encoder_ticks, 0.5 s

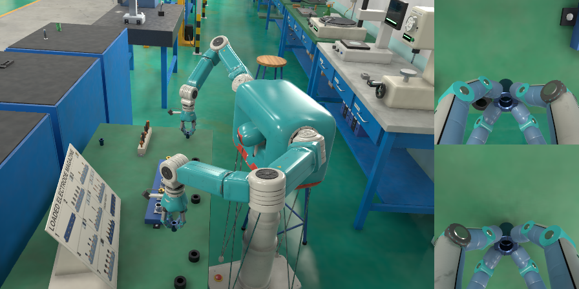R joints 48 109 -79 135 -97 54 13, 252 -447 34, 0 2 -100, -89 -46 0, 17, tips 0 -15 122, 15 0 122, 0 15 122, -15 0 122. L joints 83 61 -82 100 -85 79 -9, 477 256 109, 1 -1 -100, 45 -90 1, 15, tips 0 14 122, 14 0 122, 0 -15 121, -14 0 122. Torso joints 457. Base. Camera 672 1128 936, -30 -81 -51, -95 31 7
2595,3293,1153,3582,940,2668,2198,17,0,-15,122,15,0,122,0,15,122,-15,0,122,2997,2747,1118,3186,1077,2948,1951,15,0,14,122,14,0,122,0,-15,121,-14,0,122,457,0,0,2048

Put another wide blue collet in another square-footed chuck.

2634,3316,1195,3608,1001,2722,2196,1,0,13,101,-22,0,89,0,-23,88,23,0,88,2997,2748,1118,3186,1078,2948,1950,1,0,-13,101,-22,0,90,0,22,90,22,0,91,457,0,0,2048
